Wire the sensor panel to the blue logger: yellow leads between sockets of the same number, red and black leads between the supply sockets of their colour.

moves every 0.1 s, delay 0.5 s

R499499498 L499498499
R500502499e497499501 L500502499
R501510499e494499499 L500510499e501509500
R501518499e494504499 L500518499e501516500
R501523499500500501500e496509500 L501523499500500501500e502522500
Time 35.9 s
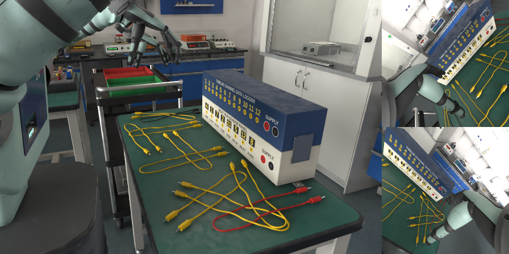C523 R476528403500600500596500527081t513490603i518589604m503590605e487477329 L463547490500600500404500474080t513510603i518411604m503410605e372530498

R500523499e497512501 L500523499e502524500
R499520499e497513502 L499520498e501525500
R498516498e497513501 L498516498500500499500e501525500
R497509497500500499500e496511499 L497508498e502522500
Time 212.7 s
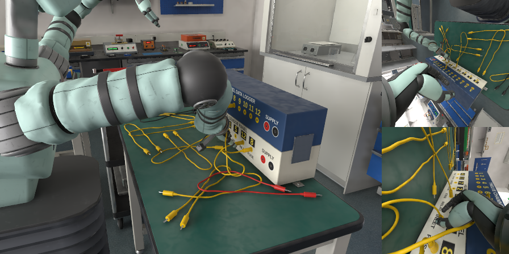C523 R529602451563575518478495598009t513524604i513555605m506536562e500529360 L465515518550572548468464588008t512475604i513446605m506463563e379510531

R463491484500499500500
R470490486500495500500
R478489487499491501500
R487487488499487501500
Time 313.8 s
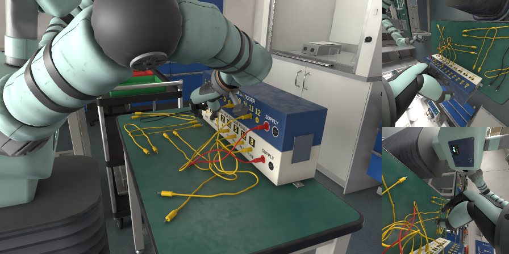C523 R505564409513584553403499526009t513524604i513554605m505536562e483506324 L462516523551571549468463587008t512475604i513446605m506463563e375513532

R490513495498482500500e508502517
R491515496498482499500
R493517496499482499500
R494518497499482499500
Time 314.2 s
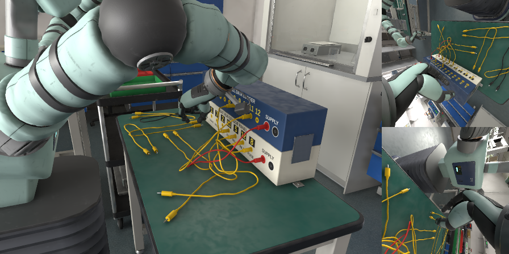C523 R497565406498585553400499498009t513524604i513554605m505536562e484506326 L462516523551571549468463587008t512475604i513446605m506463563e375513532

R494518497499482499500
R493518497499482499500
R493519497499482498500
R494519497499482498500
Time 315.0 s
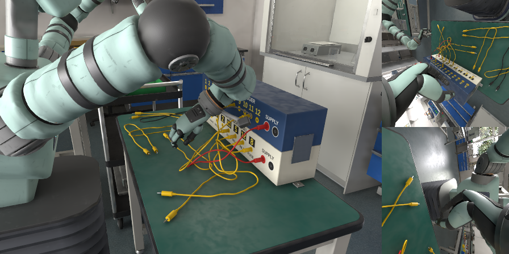C523 R490581403473587541416500445009t513524604i513554605m505536562e491509340 L462516523551571549468463587008t512475604i513446605m506463563e375513532

R493518497500482498500
R493518497500482498500
R494517497500484499500
R495515497500486499500
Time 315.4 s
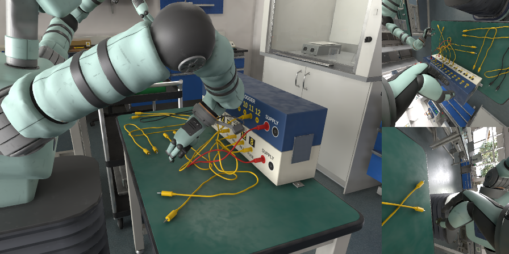C523 R487590402465588531434501425009t513524604i513554605m505536562e493511349 L462516523551571549468463587008t512475604i513446605m506463563e375514532

R496510497500489498500
R497506498500493499500
R498502499500497499500
hold
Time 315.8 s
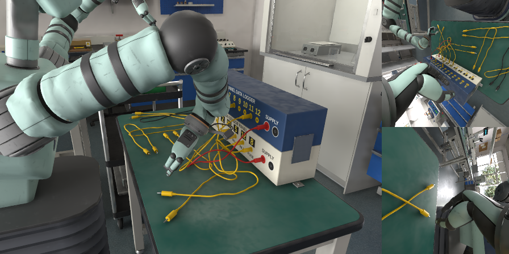C523 R484598401460589521458502409009t513524604i513554605m505536562e495514357 L462516524551571549468463587008t512475604i513446605m506463563e375514532

R499499499500500500500
hold
hold
R499502498
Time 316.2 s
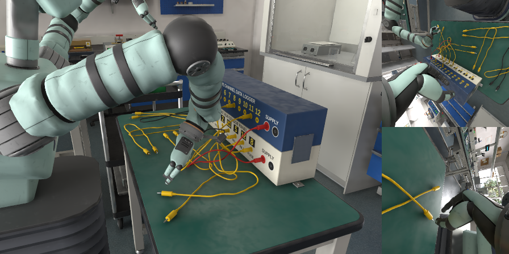C523 R483603400458590514471502404009t513524604i513554605m505536562e495516362 L462516524551571549468463587008t512475604i513446605m506463563e375514532

R499508498
R499514499500501500500
R500518499
R500517499
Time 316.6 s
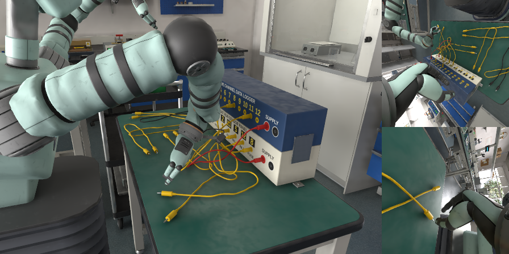C523 R483603400458590514471502404009t513524604i513554605m505536562e495516362 L462516524551571549468463587008t512475604i513446605m506463563e375514532

R499514499
R499509499
R499504499
R499501499
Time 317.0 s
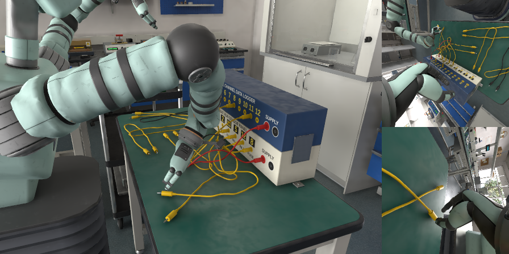C523 R483608400458590514471501404009t513524604i513554605m505536562e496519363 L462516524551571549468463587008t512475604i513446605m506463563e375514532

hold
Ri500501500
Rt500504499i500497499m500500499
Rt501509498i501493498m500500497
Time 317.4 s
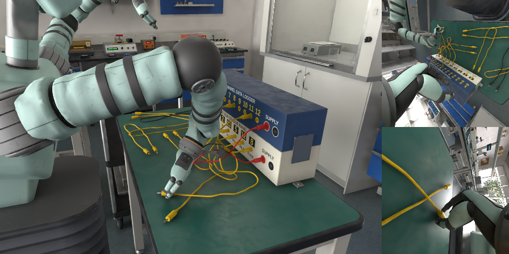C523 R483614400458590514470501404009t513524604i513554605m505536562e498524365 L462516524551571549468463587008t512475604i513446605m506463563e375514532

Rt501514496i502487496
Rt501512496i502488496m500500497
Rt501511496i502488496m500500497
hold
Rm500500497
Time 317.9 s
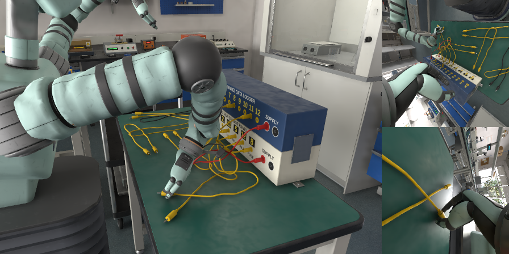C523 R483614400458590514470501404007t512526604i513553604m505537562e498524365 L462516524551571549468463587008t512475604i513446605m506463563e375514532

hold
R500499499m500500497
R500496499
R500491499e498494500
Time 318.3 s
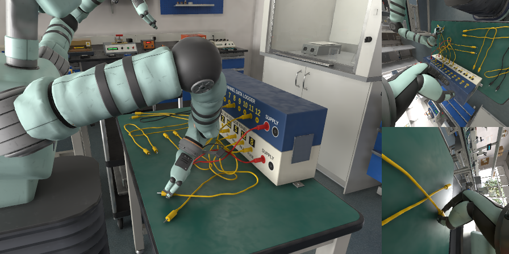C523 R483614400458590514470501404001t513530603i513551604m505537558e498524365 L462516523551571549468463587008t512475604i513446605m506463563e375514532

R499484499501501500500t501506498i501493498m500501498e496487499
R499478499t501502500i501497500e496486496
R500476499500504500500
R502476500499507500500t500503500i500495499
R503480501499511500500t500505499m500500501
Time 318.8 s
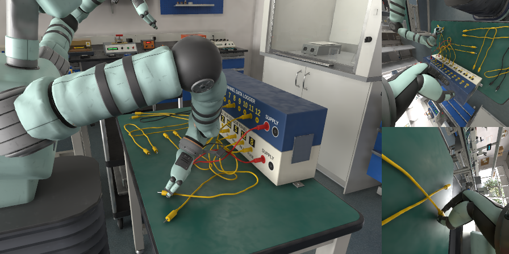C523 R483613400458590514471501404001t513530603i513550604m506537554e498523364 L462516524551571549468463587008t512475604i513446605m506463563e375514532

R504482502500515500500i500495499
R504484502500518500500
R504485502500518501500t500506498i501494498
R505485503500518501500
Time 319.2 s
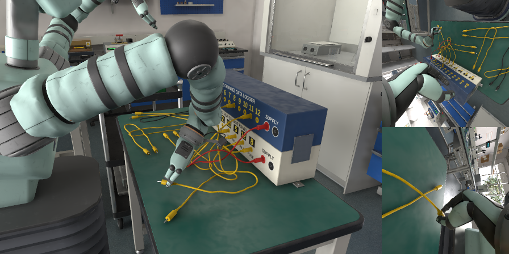C523 R483604400459590517466502406003t513529604i514551605m506538553e496517362 L462516524551571549468463587008t512475604i513446605m506463563e375514532

R505485503499518501500
R506486504499518500500
R507488504500518500500e498497490
R508489505500518501500
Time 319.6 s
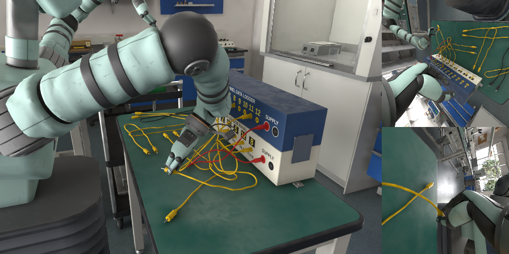C523 R485597402464590525445501417003t513529604i513551605m506538553e495514356 L462516524551571549468463587008t512475604i513446605m506463563e375514532

R509490506500518501500
R509492507500518500500
R510493507500519500500
R510492508500519500500
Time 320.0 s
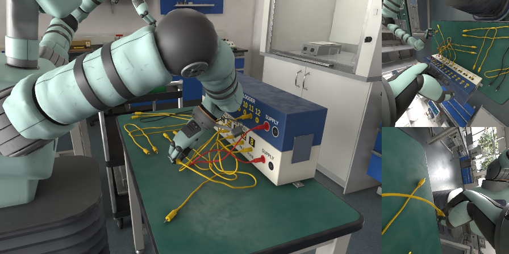C523 R489591404472590533424500435002t513529604i513550605m506538554e494513350 L462516523551571549468463587008t512475604i513446605m506463563e375514532

R510492508500518500500
R510492508501518501500
R510492507501518501500
R510493507500518500500e498497496
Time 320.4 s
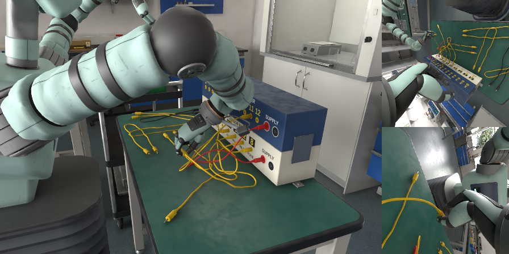C523 R493587408482590539409500459002t513529604i513550605m506538554e494513345 L462516523551571549468463587008t512475604i513446605m506463563e375514532

R510493508500518500500e497495497
R509492508500518500500
R509492508500518500500
R510492508501518500500
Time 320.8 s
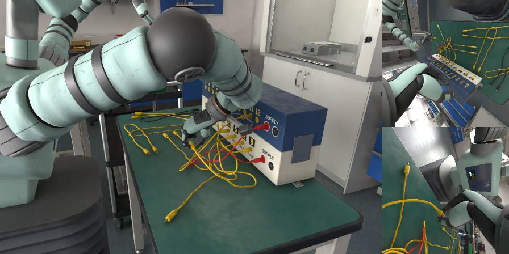C523 R499584412492590543401498486002t513529604i513550605m506538554e493513342 L462516523551571549468463587008t512475604i513446605m506463563e375514532

R510492508501518500500
R510492508501518500500
R510492508501518501500
R510492508500519501500
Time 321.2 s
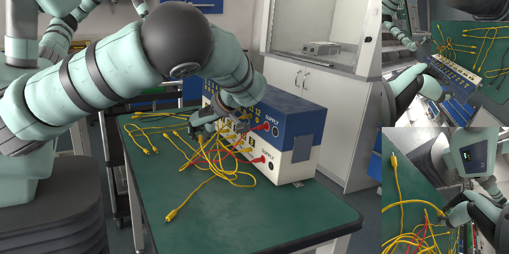C523 R504582415504590543401498514002t513529604i513550605m506538554e492511340 L462516523551571549468463587008t512475604i513446605m506463563e375514532

R510492509500519500500
R510492509501518500500
R510492508501518500500
R510492508501518500500
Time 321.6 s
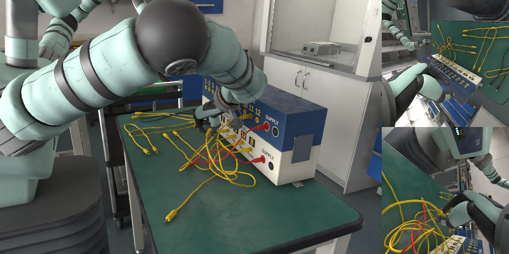C523 R509579419515590541409497541002t513529604i513550605m506538554e490510337 L462516523551571549468463587008t512475604i513446605m506463563e375514532

R510492508500518500500
R510492509500518500500
R510492509501518500500
R510493509501517500500
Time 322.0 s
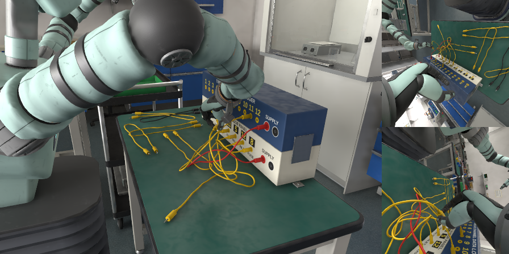C523 R514576423525590535424496565002t513529604i513550605m506538554e489507337 L462516523551571549468463587008t512475604i513446605m506463563e375514532

R511495508501516499500
R512499507500513499500
R513503507500508500500t501507498i501492498
R514507506500504500500t501506499i501494499
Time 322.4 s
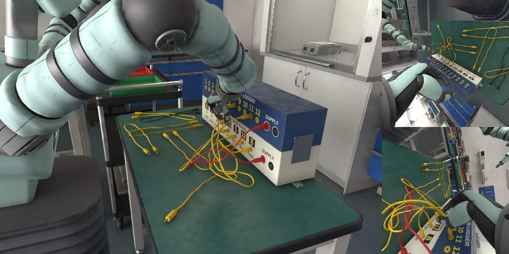C523 R520573427534590527445496583002t513529604i513550605m506538554e487503340 L462516523551571549468463587008t512475604i513446605m506463563e375514532

R513510504
R509508502i501494498
R506504501
hold
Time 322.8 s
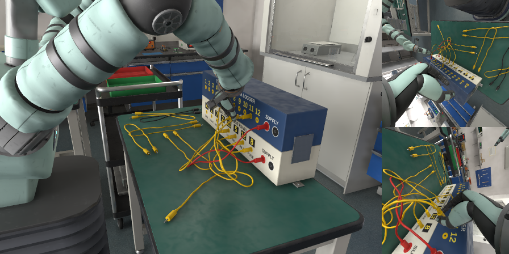C523 R526572431539590520464495593002t513529604i513550605m506538554e485499345 L462516523551571549468463587008t512475604i513446605m506463563e375514532

R499499499
hold
hold
R502499500500502501500
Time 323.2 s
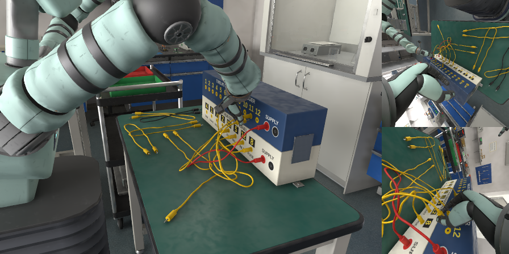C523 R531576433539590519466495594002t513529604i513550605m506538554e488502349 L462516524551571549468463587008t512475604i513446605m506463563e375514532

R505498501500505501500
R508498502499506502500
R509497502499506502500
R508497502500504501500
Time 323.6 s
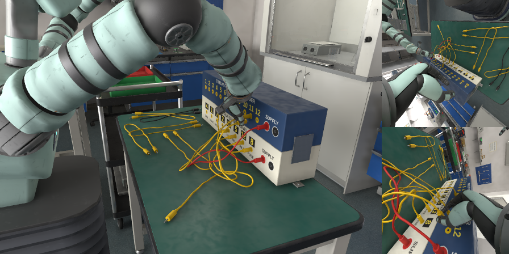C523 R531577433540590519466495594003t513529604i513550605m506538554e489503350 L462516523551571549468463587008t512475604i513446605m506463563e375514532

R507499502
R505499501
R503499500
R502498499
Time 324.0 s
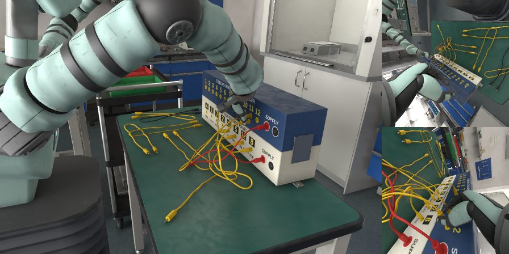C523 R534577434538591515473495596003t513529604i513550605m506538554e489503352 L462516523551571549468463587008t512475604i513446605m506463563e375514532

Rt500507498i501494498
R500499499t500509497i501492497
Rt500510497i501491497m500500499
Rt500513496i502488496
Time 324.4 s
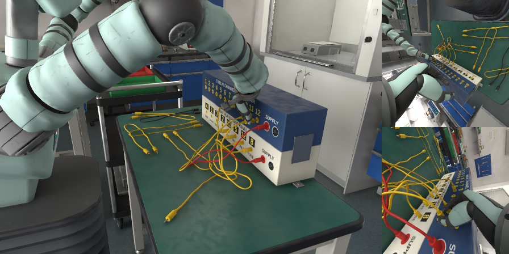C523 R537577435538591514475495597003t513529604i513550605m506538554e489503355 L462516523551571549468463587008t512475604i513446605m506463563e375514532

R501498499t500514495i502487495
R503499500t500515495i502486495
R505499500
R506499500
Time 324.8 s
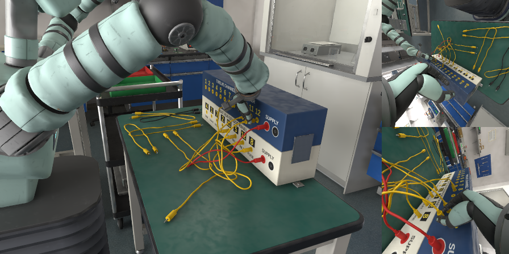C523 R537577435538591514475495597002t514529604i513550605m506538554e489504355 L462516524551571549468463587008t512475604i513446605m506463563e375514532

R505500500
R505499500
R505499500
hold
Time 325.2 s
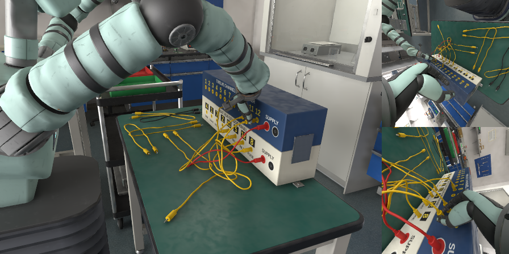C523 R538577435538591514475495597001t514530604i513549605m506538553e490504355 L462516523551571549468463587008t512475604i513446605m506463563e375514532

hold
R501499498t499511496i502490496
R498499498t499504499i500496499
Rt500499500i500501500
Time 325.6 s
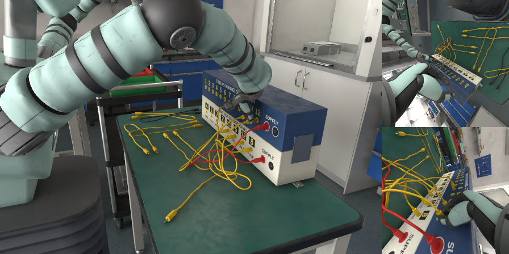C523 R539577436538591514475495597001t515529604i513549605m506538553e490505356 L462516523551571549468463587008t512475604i513446605m506463563e375513532

Ri500501500
R499498498t500498500i500502500
Rt500498500i500502500
R496499498501501496500t500496500i500504500
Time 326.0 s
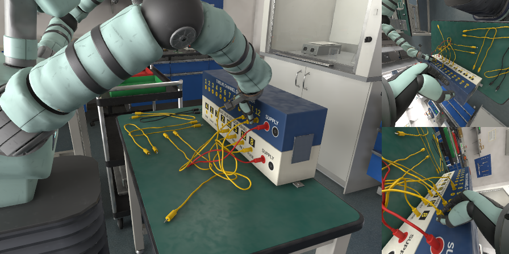C523 R539577436538591514475495597002t515529604i513549605m506538553e490505356 L462516524551571549468463587008t512475604i513446605m506463563e375513532

R494500497503502491500i500503500
R491500496504502486500t500497500m500499503
R490501496504502484500t499498500m500499506
R491501496504502486500m500498506
R493500497504501489500t499499500i500501500
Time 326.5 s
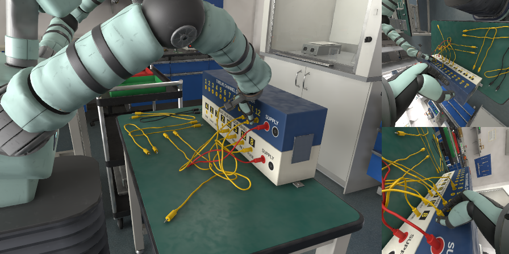C523 R539577436538591514475495597006t515527605i513552605m506538553e490504356 L462516524551571549468463587008t512475604i513446605m506463563e375514532

R496500498502501494500t499499500m500499503
Rm500500502
R499499499500500499500t499500500
R499498499m500501501
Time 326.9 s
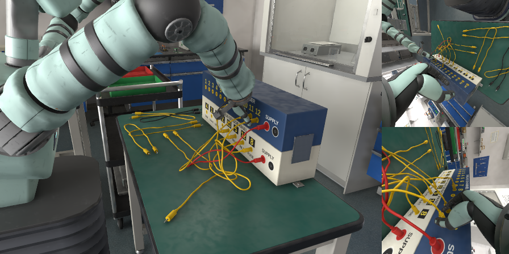C523 R536577435555582517477495597010t514523605i513555605m506537555e488502352 L462516523551571549468463587008t512475604i513446605m506463563e375514532

Rm500501501
Rt500503500i500498500m500501502
Rt500505500i500496500
Rt500505500
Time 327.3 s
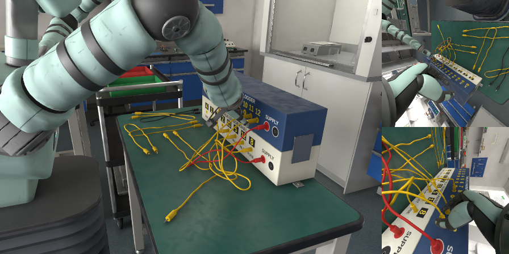C523 R535578435564575518478495597011t513522605i513556605m506535560e488501351 L462516523551571549468463587008t512475604i513446605m506463563e375514532

Rt500505500i500496500
Rt500505500i500496500
Rt500505500i500496500
Rt499505500i500496500
